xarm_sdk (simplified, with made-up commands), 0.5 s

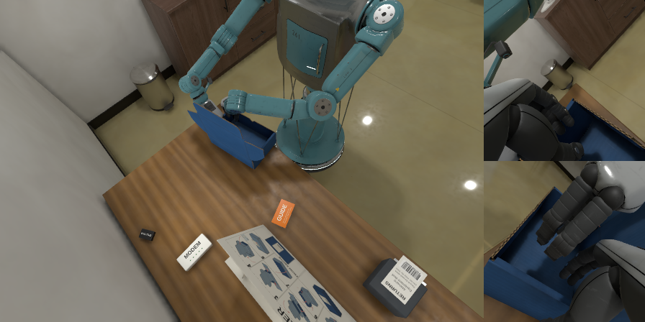R 551 -99 65, 0 0 -100, 1 100 0, 61, tips 15 9 124, 21 84 126, 4 85 125. L 495 -62 107, 1 0 -100, 11 99 0, 24, tips 15 -27 124, 21 -67 126, 4 -66 125. Base. Camera 821 547 960, -21 -43 -88, -74 66 -14
right.set_servo_cartesian([551.5, -99.3, 65.0, 179.9, 0.2, 179.2])
right.set_gripper_position(538)
right.move_thumb(15.3, 8.8, 124.0)
right.move_index(20.8, 84.2, 125.6)
right.move_middle(3.9, 84.9, 125.1)
left.set_servo_cartesian([494.9, -61.9, 106.8, 179.8, 0.3, 173.6])
left.set_gripper_position(212)
left.move_thumb(15.4, -27.4, 124.4)
left.move_index(21.4, -66.6, 125.7)
left.move_middle(3.8, -66.2, 125.2)
base.move(0.0, 0.0, 0.0)

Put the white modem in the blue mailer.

right.set_servo_cartesian([541.9, -119.2, 135.8, 177.1, 0.5, 170.7])
right.set_gripper_position(536)
right.move_thumb(15.4, 8.9, 124.0)
right.move_index(20.8, 84.8, 125.2)
right.move_middle(3.9, 84.7, 125.1)
left.set_servo_cartesian([509.1, 32.9, 145.3, 183.1, 0.0, 178.5])
left.set_gripper_position(217)
left.move_thumb(15.5, -27.4, 124.4)
left.move_index(21.5, -66.5, 125.9)
left.move_middle(3.8, -66.7, 125.9)
base.move(-0.1, 0.0, 0.0)
